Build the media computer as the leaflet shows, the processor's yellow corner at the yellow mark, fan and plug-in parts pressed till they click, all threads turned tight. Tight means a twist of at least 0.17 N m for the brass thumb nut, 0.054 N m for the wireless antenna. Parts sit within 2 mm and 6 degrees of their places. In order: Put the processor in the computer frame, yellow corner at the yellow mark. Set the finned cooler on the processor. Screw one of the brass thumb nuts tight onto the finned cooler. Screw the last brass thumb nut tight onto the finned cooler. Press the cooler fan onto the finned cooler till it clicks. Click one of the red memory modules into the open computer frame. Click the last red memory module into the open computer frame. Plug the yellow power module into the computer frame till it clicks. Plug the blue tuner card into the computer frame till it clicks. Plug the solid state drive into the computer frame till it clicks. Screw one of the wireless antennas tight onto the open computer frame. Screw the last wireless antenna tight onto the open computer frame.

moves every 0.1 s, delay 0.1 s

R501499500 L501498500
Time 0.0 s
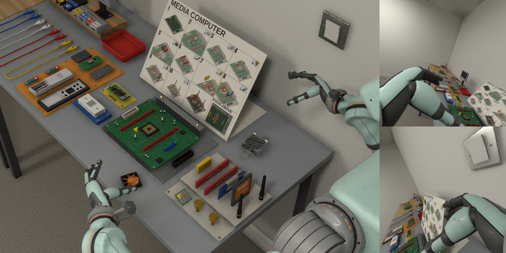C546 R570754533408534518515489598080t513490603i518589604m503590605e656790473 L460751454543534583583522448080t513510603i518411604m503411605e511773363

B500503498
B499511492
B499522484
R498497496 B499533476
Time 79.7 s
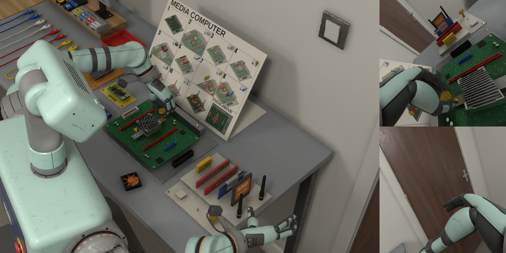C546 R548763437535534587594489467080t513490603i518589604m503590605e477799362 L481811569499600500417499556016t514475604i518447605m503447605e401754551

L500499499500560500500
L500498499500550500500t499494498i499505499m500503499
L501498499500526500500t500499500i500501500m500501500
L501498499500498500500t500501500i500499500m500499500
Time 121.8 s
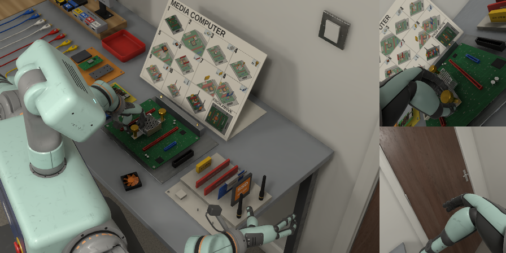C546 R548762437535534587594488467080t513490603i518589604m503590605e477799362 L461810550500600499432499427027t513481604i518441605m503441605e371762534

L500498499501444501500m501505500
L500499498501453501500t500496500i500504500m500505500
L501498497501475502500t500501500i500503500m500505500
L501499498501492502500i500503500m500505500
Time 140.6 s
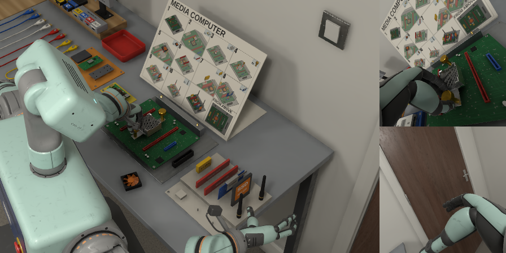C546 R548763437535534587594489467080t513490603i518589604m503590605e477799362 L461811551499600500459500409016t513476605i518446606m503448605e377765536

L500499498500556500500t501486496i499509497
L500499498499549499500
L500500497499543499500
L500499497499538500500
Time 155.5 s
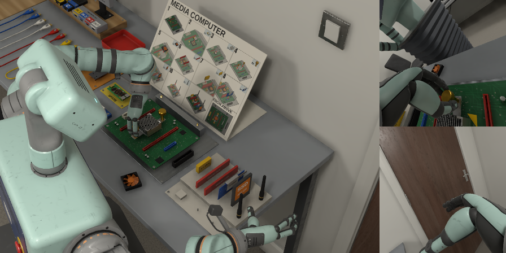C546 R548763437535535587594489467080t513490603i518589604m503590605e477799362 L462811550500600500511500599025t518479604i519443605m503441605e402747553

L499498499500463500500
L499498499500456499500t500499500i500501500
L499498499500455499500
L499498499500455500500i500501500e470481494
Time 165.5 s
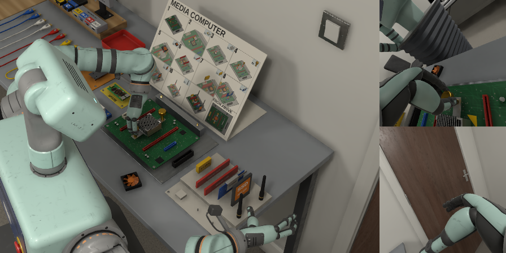C546 R548763437535534587594489467080t513490603i518589604m503590605e477799362 L461811550499600500512500599014t520475604i518447606m503449605e402747553

Lt499501500i500498500m500498500
Lt498501500i500498500m500497500
Lt498504500i500496500m500495500
Lt495508500i500492499m500492500
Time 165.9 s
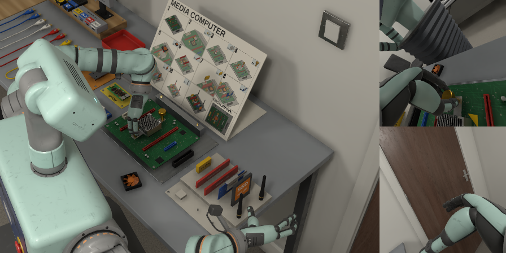C546 R548763437535535587594489467080t513490603i518589604m503590605e477799362 L462811550499600500512500599019t520477604i519444606m503447605e402747553

Lt493508500i499494500
Lt495503500i499497500m500495501
Lt497500500
hold
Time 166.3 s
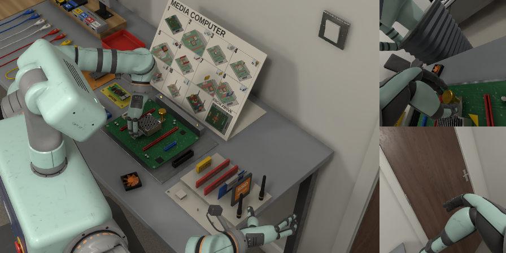C546 R548763437535534587594489467080t513490603i518589604m503590605e477799362 L462811550499600500512500599033t514484604i518438606m503440605e402747553

Lt499499500
Lm501500500
L500497499
L499490498500500499500m500499500
L499482496500499499500t500501500i500499500m500498500
L499481488500496498500t500503500i500497500m500497500
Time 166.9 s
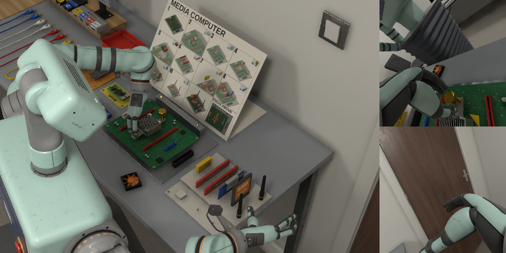C546 R548763437535535587594489467080t513490603i518589604m503590605e476799362 L462809550500600500512500599032t513483604i518438606m504438605e401746553

L499485479501493496500t500501500i500499500m500499500
L498491473501491495500t500504500i500496500m500496500
L498497471500490494500t500501500i500499500m500499500
L498501470500490494500t500506500i500494500m500495500
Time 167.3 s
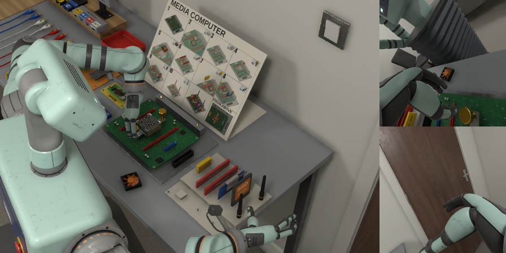C546 R548763437535534587594489467080t513490603i518589604m503590605e476799362 L461804542505600502502498600036t513485604i518436606m503436606e394742553

L498504470500490494500t500501500i500499500m500499500
L499506471500490494500t500506500i500494500m500494500
L499506471501490494500t500501500i500499500m500499500
L498507470501490494500t500506500i500494500m500494500
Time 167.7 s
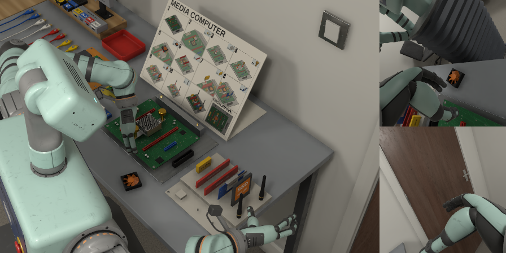C546 R548763437535534587594489467080t513490603i518589604m503590605e477799362 L461806530513599504487498599044t513489604i518432606m503432606e385742550

L497508470501490494500t500502500i500499500m500499500
L498510470501490494500t500507500i500494500m500494500
L498512471500491494500t500502500i500499500m500499500
L498513476500492495500t500507500i500494500m500494500
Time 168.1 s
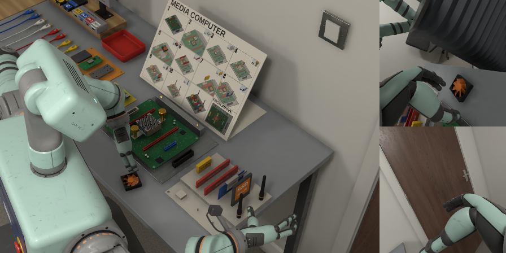C546 R548763437535534587594489467080t513490603i518589604m503590605e477799362 L460810517521597508471498596053t513493604i518428606m503428606e379746546

L499514481500494496500t500505500
L500510489500497498500i500496499
L500503496
hold
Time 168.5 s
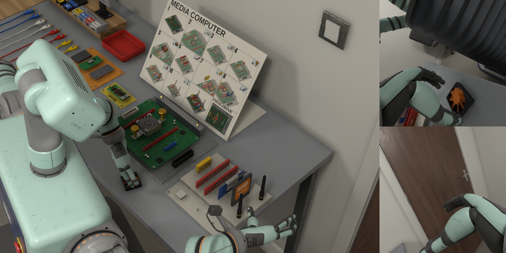C546 R548763437535534587594489467080t513490603i518589604m503590605e477799362 L460816509526596510462500593064t513499605i518422606m503422606e375753542

hold
hold
L499505500
L499512500500499500500
L499513500
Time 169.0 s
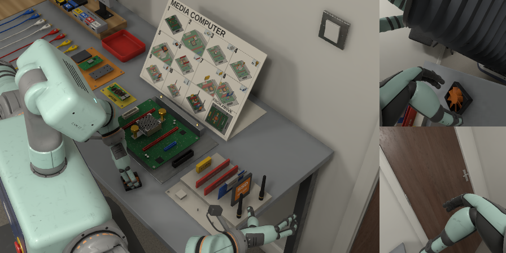C546 R548763437535534587594489467080t513490603i518589604m503590605e477799362 L460818510526596510462500593066t513500604i518422605m503422606e375753541

L499511499t500497500i500504500m500502499
L500506499t500495500i500506500m500505499
L500501499t500495500i500507500m500505500
Lt500495500i500506500m500505500
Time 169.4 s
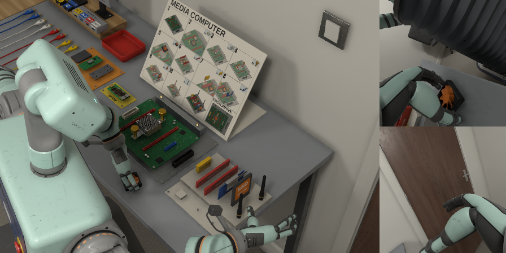C546 R548763437535534587594489467080t513490603i518589604m503590605e477799362 L460823510526596510462500592059t513497604i518426605m503425605e375757540

Lt500495500i500506500m500505500
Lt500495500i500506500m500505500
Lt500496500i500505500m500505500
Lt500501500i500500501m500505500
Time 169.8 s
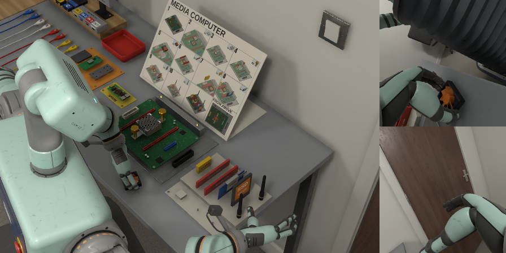C546 R548763437535534587594489467080t513490603i518589604m503590605e477799362 L460823510526596510462500592049t513493604i518432605m503430605e375757540

Li500499500m500502500
Lt500494500i500503500m500501500
Lt500487499i500507499m500501500
Lt501484499i500509499m500503500
Lm500504499
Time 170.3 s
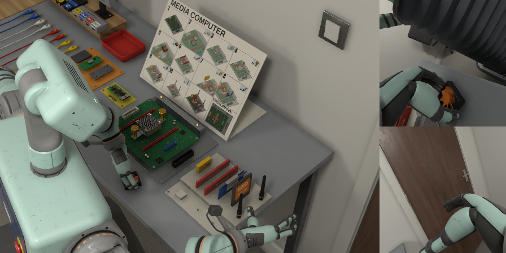C546 R548763437535534587594489467080t513490603i518589604m503590605e477799362 L460823510525596510462500592046t513492605i518433605m503432605e375757540

Lt501485499i499510499m500506499
hold
L500497499
L500489500
L501479504500499500500
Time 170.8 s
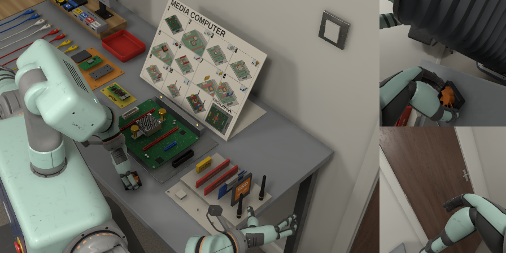C546 R548763437535534587594489467080t513490603i518589604m503590605e477799362 L460823510525596510462500592045t513491605i517433605m503433605e375757540

L504473516500496500500e499481508
L506471528500494500500
L508474537500492500500
L510478543500491500500
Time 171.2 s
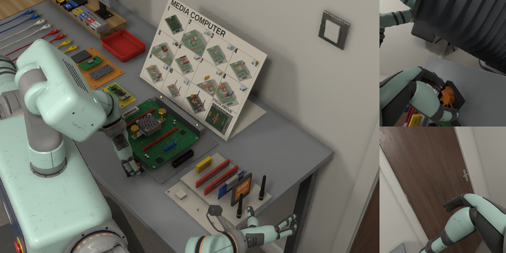C546 R548763437535534587594489467080t513490603i518589604m503590605e477799362 L461812517525596512457500590045t513491605i517433605m503433605e375748543

L510482546501491500500
L510484546501490500500
L510486546500490500500
L510489545501490499500
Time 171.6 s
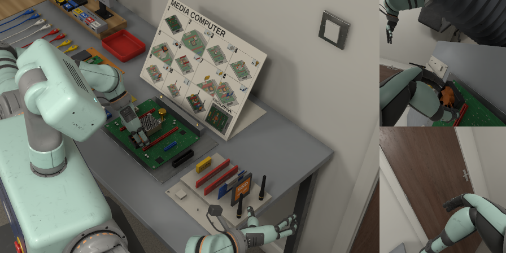C546 R548763437535534587594489467080t513490603i518589604m503590605e476799362 L466805537522596515445500583045t513491605i517434605m503433605e376741547

L509495541501491499500
L508502536501492500500
L505509523501495500500
L502512510501498500500
